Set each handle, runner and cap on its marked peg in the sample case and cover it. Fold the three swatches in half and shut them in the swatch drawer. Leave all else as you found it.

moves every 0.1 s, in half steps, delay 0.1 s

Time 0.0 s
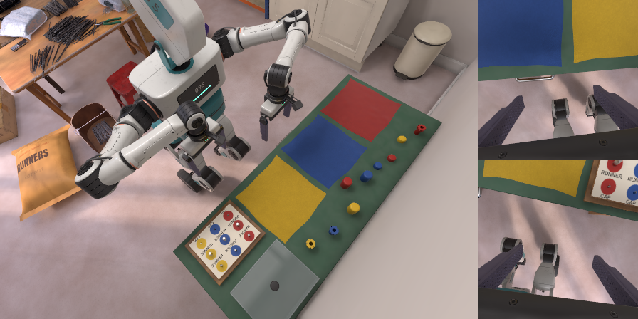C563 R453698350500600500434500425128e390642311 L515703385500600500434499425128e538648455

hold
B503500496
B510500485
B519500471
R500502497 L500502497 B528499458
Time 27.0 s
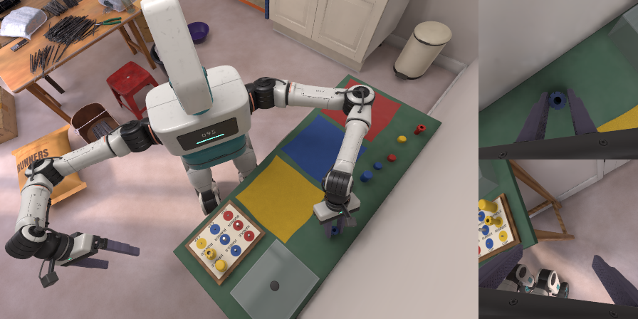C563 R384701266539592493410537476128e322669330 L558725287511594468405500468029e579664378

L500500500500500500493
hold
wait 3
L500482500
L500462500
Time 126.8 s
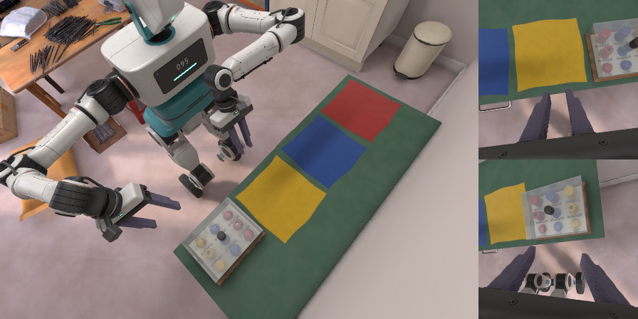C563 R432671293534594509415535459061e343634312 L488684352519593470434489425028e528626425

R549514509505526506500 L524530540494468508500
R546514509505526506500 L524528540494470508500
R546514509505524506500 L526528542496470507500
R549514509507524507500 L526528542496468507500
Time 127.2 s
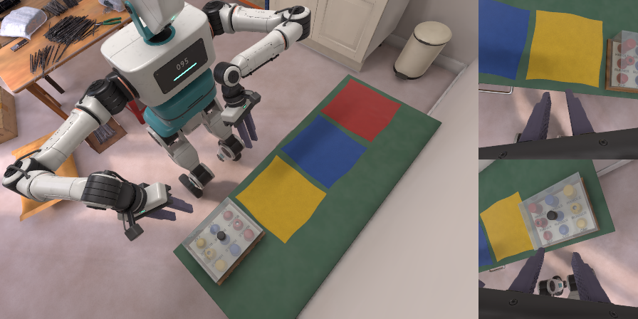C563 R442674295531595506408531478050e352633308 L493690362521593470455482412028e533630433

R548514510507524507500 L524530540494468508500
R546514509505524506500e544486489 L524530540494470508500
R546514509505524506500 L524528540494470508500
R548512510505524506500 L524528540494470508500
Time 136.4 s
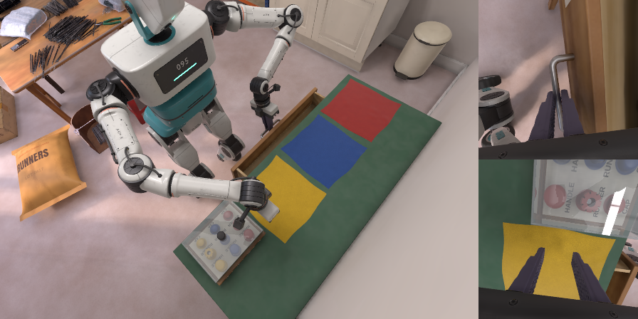C563 R499716307511599511429500570050e418641313 L511755417516598484570478432012e535663488

L484502518504502504500
L482502519
L482502519506502503500
L482502519506502503500
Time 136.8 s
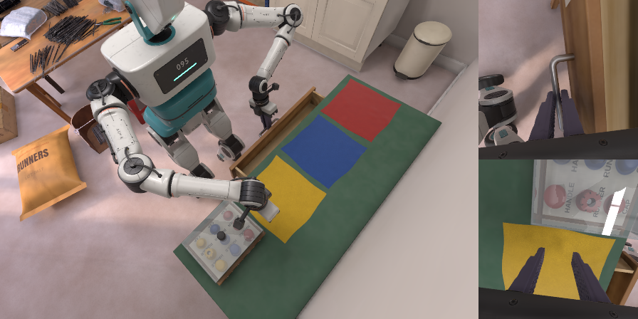C563 R499716307511599511429500570050e418641313 L509755418515598485570479432012e535663489

L482502519506502503500
L482502519506502503500
L482502519507502504500
L482502519
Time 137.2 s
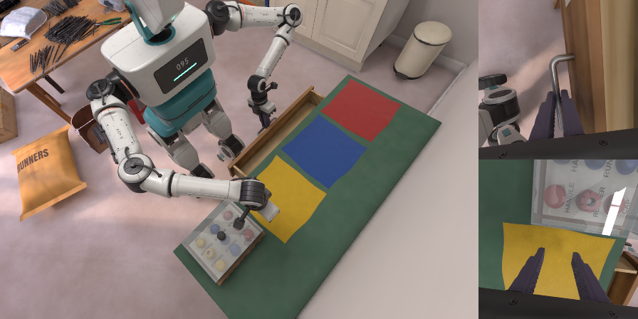C563 R499716307511599511429500570050e418641313 L508755420514598486571481432012e535663489

L482502519
L482502519506502503500
L482502519
L482502519506502503500
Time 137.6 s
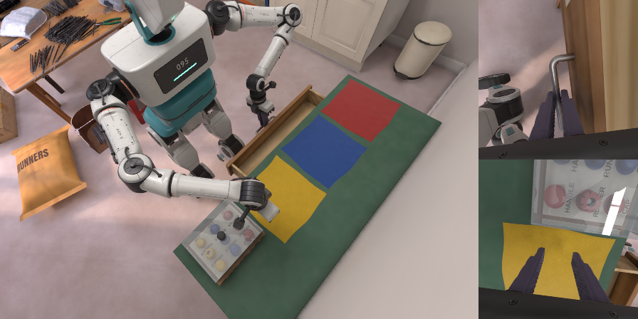C563 R499716307511599511429500570050e418641313 L506755422513598487571482432012e535663490

L482502519
L484502518506502503500
L482502519
L482502519507502504500
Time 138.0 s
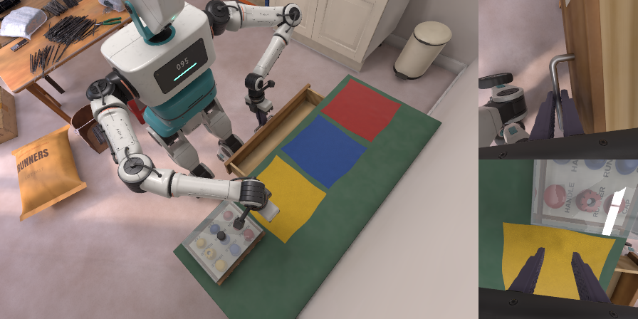C563 R499716307511599511429500570050e418641313 L504755424512599488571483432012e534663491

L482502519
L484502518
L482502519504502504500
L482502519e500496497
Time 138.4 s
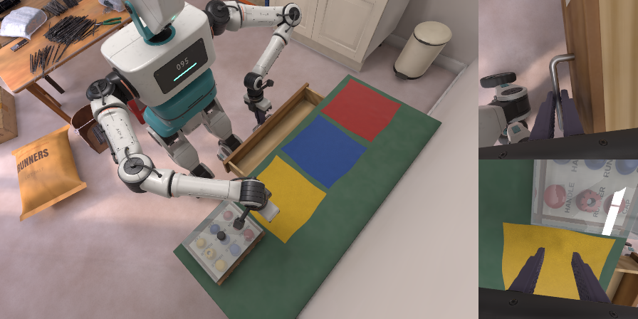C563 R499716307511599511429500570050e418641313 L502755426511599489571485431012e534663492

L482502519506502503500
L482502519506502503500
L482502519
L482502519506502503500
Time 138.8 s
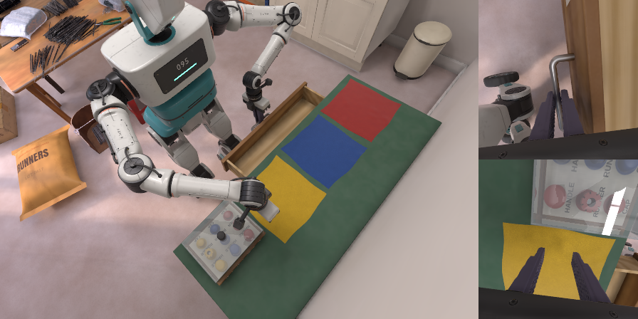C563 R499716307511599511429500570050e418641313 L500755427510599490571486431012e534663492

L482502519507502504500
L482502519
L482504519506502503500
L482504519506502503500
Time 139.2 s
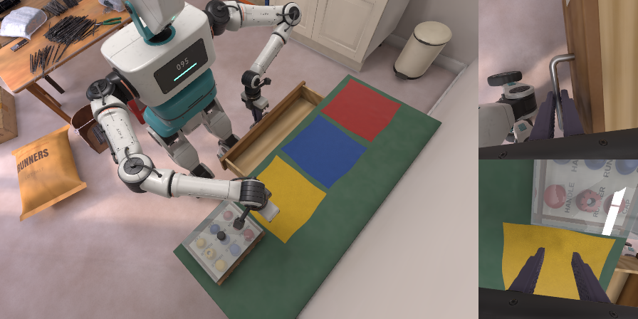C563 R499716307511599511429500570050e418641313 L498755429509599491571487431012e534663492

L481504521507502504500
L482504519
L482504519
L482504519504502504500
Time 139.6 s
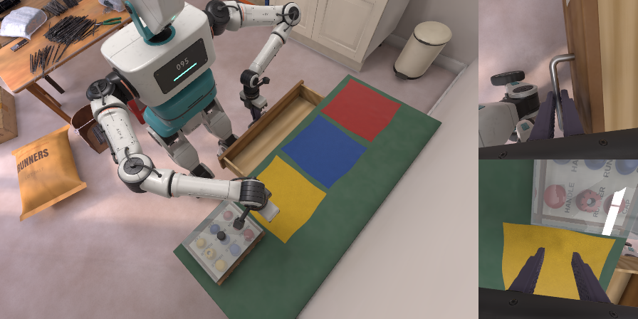C563 R499716307511599511429500570050e418641313 L496755431508599492572489431012e534663493

L481504521505502506500
L482504519
L482504519506502503500
L485504516506502503500
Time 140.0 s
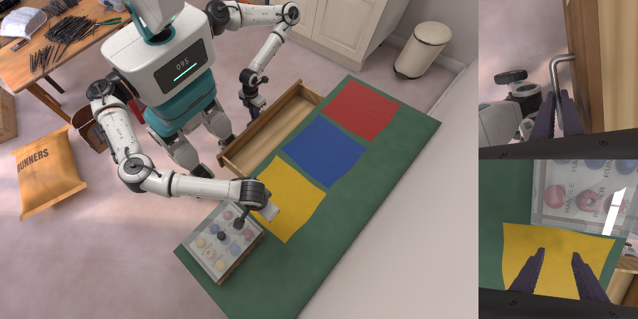C563 R499716307511599511429500570050e418641313 L494755433507600493572490431012e533663494

hold
hold
hold
L500500500500500500500
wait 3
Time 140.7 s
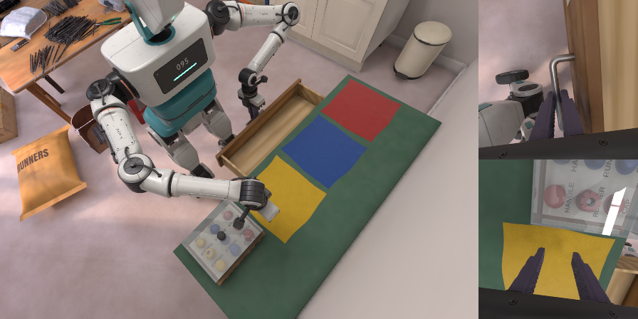C563 R499716307511599511429500570050e418641313 L494755433506600493572491431012e533663494

L500500500
hold
hold
hold
L500500500500500500515
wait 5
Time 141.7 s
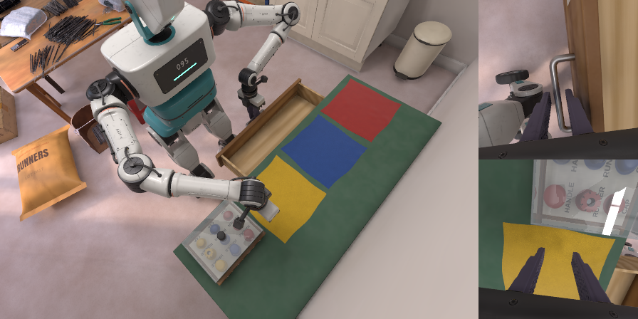C563 R499716307511599511429500570050e418641313 L494755433506600493572491431027e533663494

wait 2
L493488501506502503500
L487474501508502506500
L485460492508502509500
L482450484508500509500
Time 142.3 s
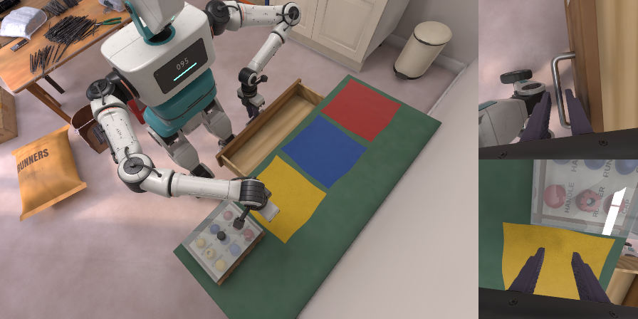C563 R499716307511599511429500570050e418641313 L492751433503600497571496430027e534662491

L474444472510500507500
L466442464510500507500
L463444458507500507500
L470448454507500507500
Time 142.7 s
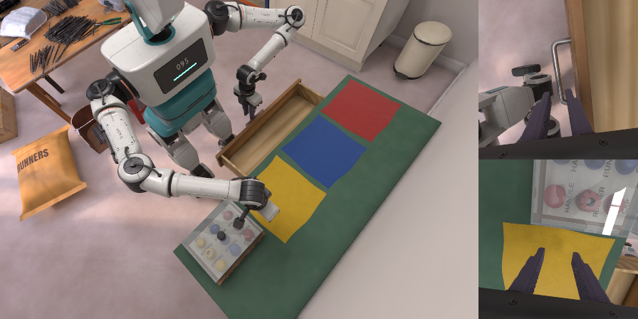C563 R499716307511599511429500570050e418641313 L486739427497600504571505430027e538662477

L490454446503500506500
L512462437e509480454
L526470432497500503500e505478462
L533474430496500501500e504480469
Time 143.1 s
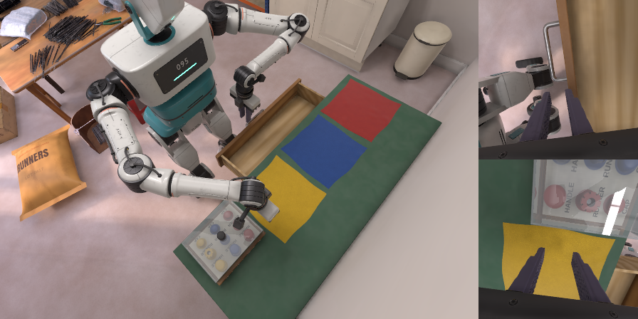C563 R499716307511599511429500570050e418641313 L485729414494600505571508430027e540658465

L535476432496500501500e504486475
L535476432494500500500e502486473
L536476433494500500500e500486470
L538476432496500501500e500486470
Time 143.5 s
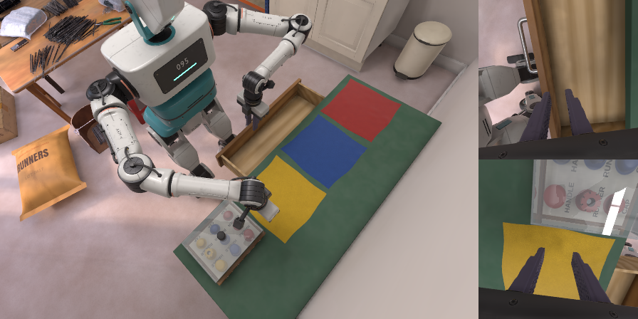C563 R499716307511599511429500570050e418641313 L492724400493600502571507430027e540656460

L538480432496500501500
L538482432494500500500
L540484432494500500500
L543486432494500500500
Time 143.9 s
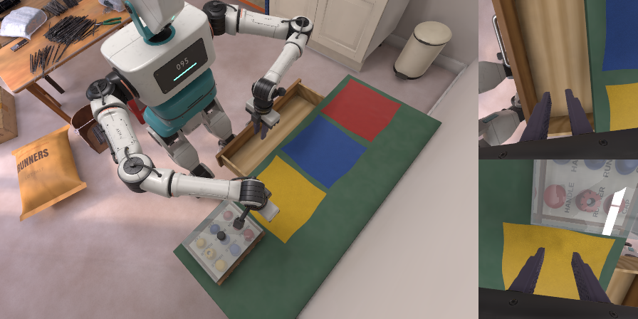C563 R499716307511599511429500570050e418641313 L500719385492600499571505430027e539653453

L545490434494500500500
L546492435496500501500
L546494435496498501500
L547496434494498500500
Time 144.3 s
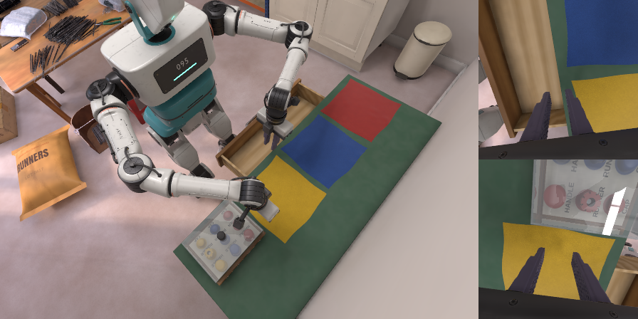C563 R499716307511599511429500570050e418641313 L512717368490599496571504429027e537652442

L549498435494500500500
L549498438494500500500
L547500436494500500500
L547500436494500500500
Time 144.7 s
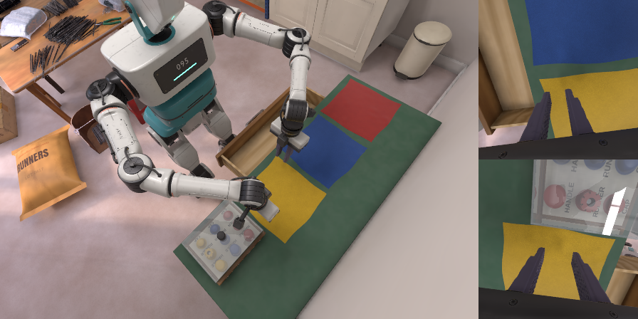C563 R499716307511599511429500570050e418641313 L522716354489599493571503430027e533651432

L543498443
L536498453496500498500
L525498465496500498500
L518500475
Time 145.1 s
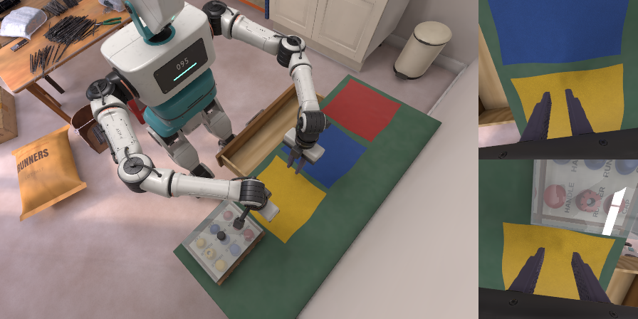C563 R499716307511599511429500570050e418641313 L531716343488599490571501429027e527650423

L510500488
L503500497499500499500
hold
hold
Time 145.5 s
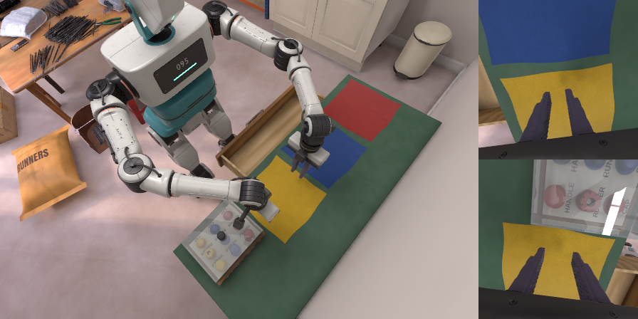C563 R499716307511599511429500570050e418641313 L533716340489599489571500429027e526649421

R500506497 L500508500500500500523
R500514497 L500516497501500499500
R500524497499500501500 L500524497
R500528497497500503500 L500528497501500499500
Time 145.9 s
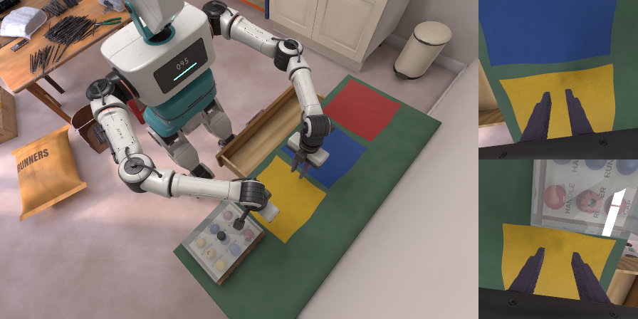C563 R499718306511599511429500570050e419643313 L533718340490599490571500429037e525651420

R502532496497500503500 L500534497503500497500
R502536496497500503500 L499538496503500497500
R500534497 L500534497502500496500
R500528497499500501500 L500526497502500496500
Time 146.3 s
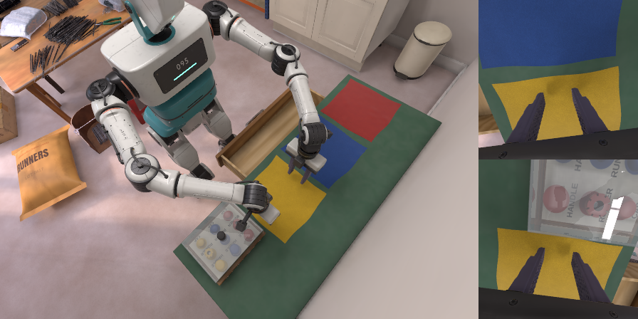C563 R499726306508599509429500570050e421646315 L533726339491599492571500429050e523654418

R499520496499500501500 L500520497
R500514497499500501500 L501514499
L500508500
hold
